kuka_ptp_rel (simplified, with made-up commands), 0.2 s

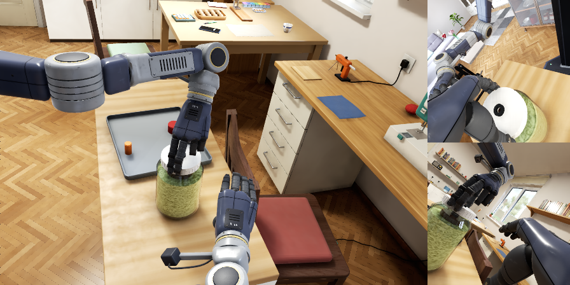R joints 44 44 -53 73 110 -57 -73, 600 -107 1023, 35 65 -68, 32 60 73, 96, tips 15 -12 123, 21 106 124, 4 106 125, -13 107 122, -28 104 102. L joints -29 96 98 41 -73 -116 -130, 546 43 1050, -2 1 -100, 56 83 0, 90, tips 13 4 125, 24 -101 125, 6 -101 125, -10 -43 56, -22 -41 51. Torso joints 614. Base. Camera 326 -532 1581, 36 70 -62, 92 -37 12

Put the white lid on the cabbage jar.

R: PTP_REL {A1 0.07, A2 0.00, A3 0.00, A4 0.08, A5 -0.01, A6 -0.03, A7 0.06}
L: PTP_REL {A1 -0.82, A2 0.65, A3 0.67, A4 1.73, A5 -0.65, A6 0.54, A7 0.60}
L: GRIP(93.1)
L: SET_thumb({thumb_x 0.2, thumb_y 3.2, thumb_z -0.2})
L: SET_index({index_x -0.5, index_y -3.1, index_z -0.7})
L: SET_middle({middle_x -0.3, middle_y -3.0, middle_z 0.1})
